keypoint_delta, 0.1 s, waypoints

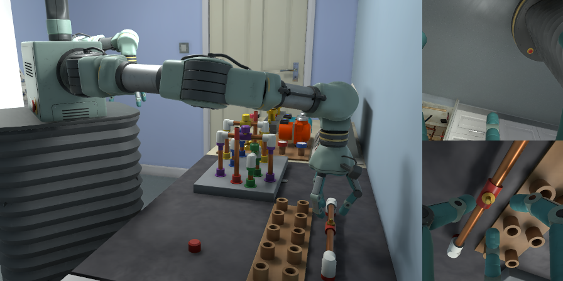R 263 358 773, 1 100 0, -95 1 31, 44, tips 0 -30 146, 26 15 147, -26 15 146. L -330 224 1522, 0 100 0, 53 0 -85, 142, tips 0 82 147, 71 -41 147, -71 -41 147. Base. Camera 441, 0 25 97, 100 0 0

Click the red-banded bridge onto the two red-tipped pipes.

R500510499497501501505501499t500500500i500500500m500500499 L499500500501500501501501501 B500500500
